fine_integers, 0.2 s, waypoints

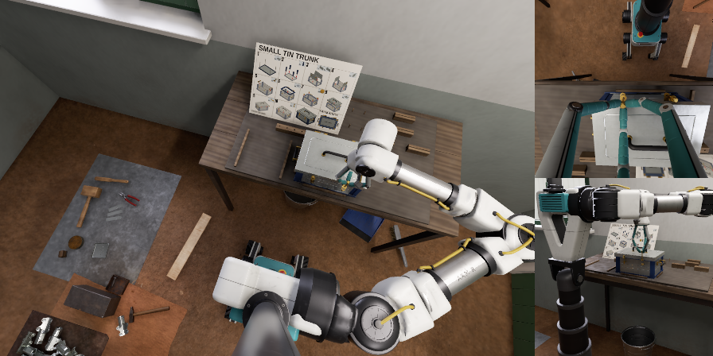R 434 -166 179, -2 -3 -100, 50 87 -3, 7, tips 0 -13 199, 8 4 199, -7 3 199. Base. Camera 42 8 1049, 34 11 -93, 29 -96 0
43376,-16571,17857,-8071,-30251,485,667,0,-1251,19874,813,408,19896,-700,298,19933,0,0,0

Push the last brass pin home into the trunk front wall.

43420,-16629,18030,-8062,-30234,459,0,50,-261,19586,2,-532,19481,-159,-227,19698,3,4,0
